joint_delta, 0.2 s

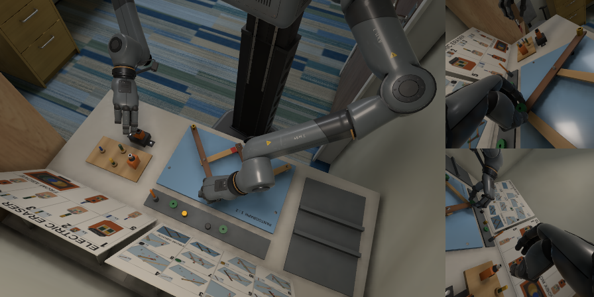R joints 17 62 -56 115 -10 -20 47, 533 -116 990, 46 11 -88, 58 72 39, 30, tips 17 23 123, 26 70 124, 6 70 124, -13 40 67. L joints 43 66 -78 102 74 -24 -12, 523 195 878, 0 1 -100, -55 83 1, 15, tips 17 -31 123, 25 -63 125, 6 -62 124, -14 -43 56. Torso joints 801. Base. Camera 752 357 1696, -40 -25 -88, -58 82 3

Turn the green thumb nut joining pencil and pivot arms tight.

R500500500500500500500501t500500500i500500500m500500500r500500499 L543481503449731434214485t502485495i499509497m500505498r500500500 B500500500
